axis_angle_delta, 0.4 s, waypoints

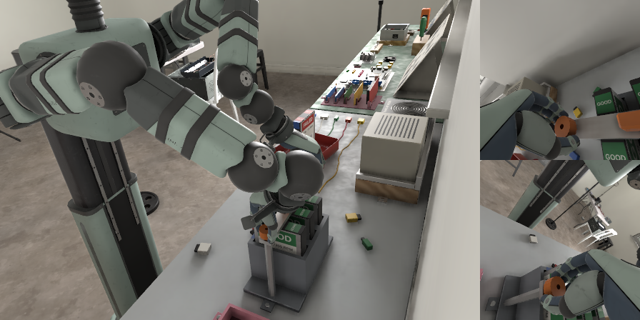R 507 -115 185, -1 0 -100, -80 60 1, 24, tips 13 20 105, 18 56 106, 3 57 106, -11 56 102. L 511 88 184, -1 0 -100, -81 -59 1, 25, tips 13 -19 104, 18 -57 105, 4 -57 105, -10 -55 102. Base. Camera 758 -570 650, -46 73 -51, 87 48 -11

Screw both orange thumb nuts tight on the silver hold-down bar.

right position: -0.2 0.1 0.1; rotation: -0.01 0.00 -1.00 39.0; gripper: 0.5; thumb: 0.4 3.4 -1.5; index: -0.1 -2.1 -0.8; middle: 0.1 -1.1 -0.4; ring: 0.0 -0.4 0.0
left position: -0.2 0.0 0.0; rotation: -0.01 0.01 -1.00 38.0; gripper: 0.5; thumb: 0.5 -4.0 -2.0; index: -0.1 2.3 -1.0; middle: 0.0 1.1 -0.5; ring: 0.0 0.3 0.0
base: 0.0 0.0 0.0
